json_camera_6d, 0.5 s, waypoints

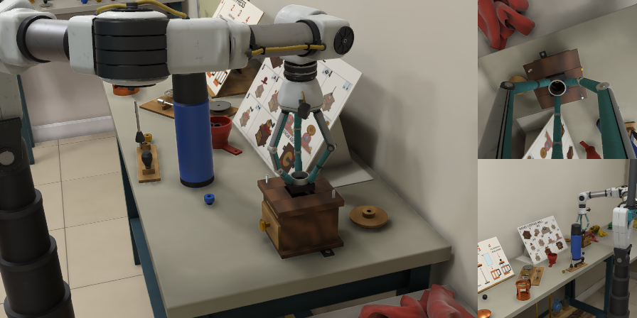R 119 32 1222, 4 89 45, -86 -20 47, 34, tips 0 -23 198, 20 11 199, -21 12 199. Base. Camera 733, -4 -89 -46
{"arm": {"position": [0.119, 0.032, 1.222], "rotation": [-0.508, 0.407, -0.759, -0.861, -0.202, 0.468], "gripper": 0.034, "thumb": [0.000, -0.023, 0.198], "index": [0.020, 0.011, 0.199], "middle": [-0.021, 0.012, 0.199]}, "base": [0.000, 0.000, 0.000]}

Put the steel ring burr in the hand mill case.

{"arm": {"position": [0.118, 0.040, 1.226], "rotation": [-0.499, 0.419, -0.759, -0.865, -0.195, 0.462], "gripper": 0.019, "thumb": [0.000, -0.010, 0.195], "index": [0.001, 0.001, 0.192], "middle": [0.000, -0.001, 0.191]}, "base": [0.000, 0.000, 0.000]}
